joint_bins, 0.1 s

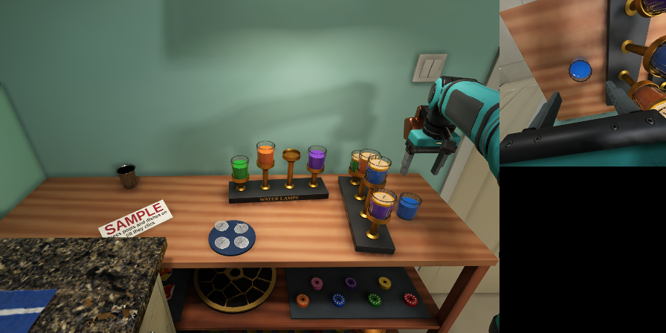R joints 25 7 91 2 77 -21, 687 -284 170, 9 0 -100, 8 100 1, 78. Base. Camera 46 242 609, 85 -5 -53, -8 -100 -2

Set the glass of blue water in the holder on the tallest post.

128 129 133 128 122 127 181 128 128 128
